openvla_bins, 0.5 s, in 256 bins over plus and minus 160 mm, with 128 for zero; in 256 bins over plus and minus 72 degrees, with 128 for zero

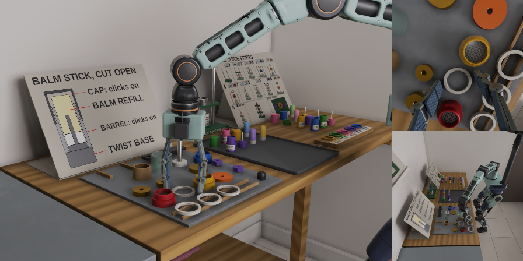R -31 131 1090, -2 97 26, 99 5 -12, 70. Base. Camera 441, 1 -97 -26

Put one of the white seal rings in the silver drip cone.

128 128 128 128 128 128 92 128 128 128
